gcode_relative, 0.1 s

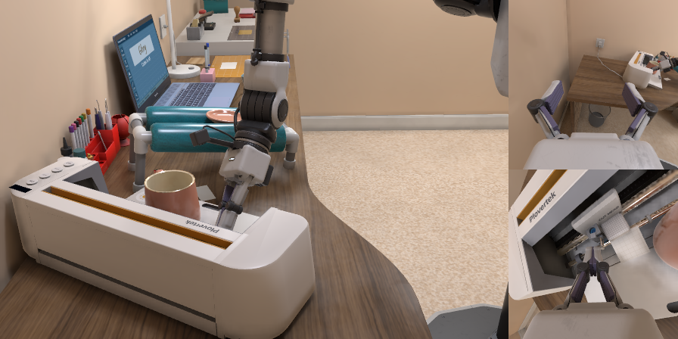R 640 -315 78, 66 24 -71, -10 -91 -41, 0. L 586 334 261, 74 -67 -7, -67 -74 10, 96. Camera 1091 264 531, -60 -67 -43, -73 68 -2

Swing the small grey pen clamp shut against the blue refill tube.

T1 G91 G1 X-7.1 Y0.0 Z10.9 A0.0 B0.1 C0.0 S15.0
T2 G91 G1 X0.0 Y0.1 Z0.0
